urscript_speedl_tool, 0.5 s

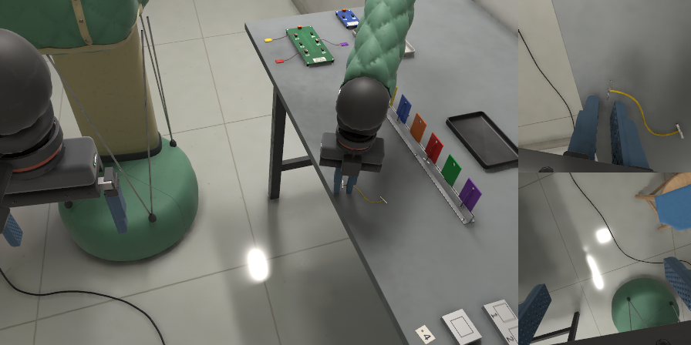R -216 437 303, 0 100 0, -99 0 -17, 110. L 180 678 578, 0 100 0, 99 0 -15, 13. Camera 695, 1 74 67, 100 -2 0

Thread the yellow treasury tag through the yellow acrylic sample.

speedl(in_tool([0.000, 0.000, 0.000, 0.00, 0.00, 0.00]), a=5) # right
rq_move(0) # right
speedl(in_tool([0.002, -0.001, 0.006, 0.00, 0.00, 0.00]), a=5) # left
rq_move(254) # left
